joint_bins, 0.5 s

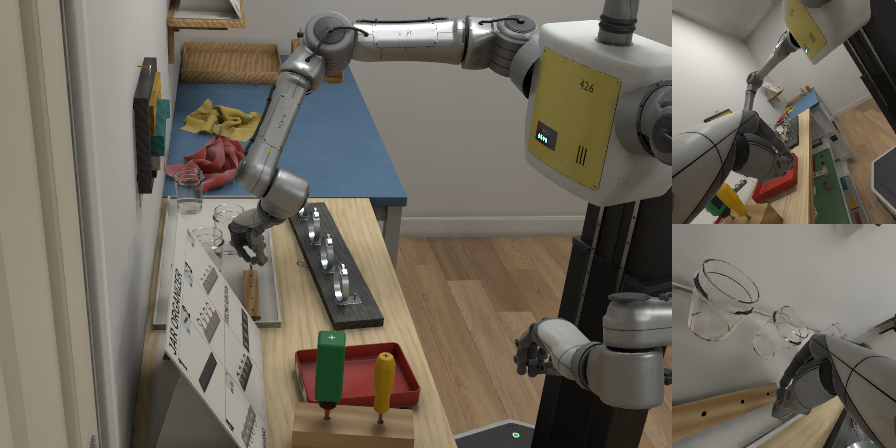R joints 83 43 -115 75 -109 73 -60, 637 -317 50, -15 -8 -99, 45 -89 0, 0, tips 18 41 122, 19 59 124, 7 47 74, -11 44 66. L joints 7 79 -13 104 143 -75 -87, 431 372 193, -3 -47 -88, 6 88 -47, 0, tips 19 -53 132, 24 -61 136, 6 -49 132, -11 -55 131. Torso joints 817. Camera 1207 1177 968, -41 -79 -46, -90 43 6

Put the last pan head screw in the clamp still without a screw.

136 136 128 141 130 135 135 0 128 128 128 128 128 128 128 128 128 128 128 128 128 128 128 128 128 128 128 0 128 128 128 128 128 128 128 128 128 128 128 128 128
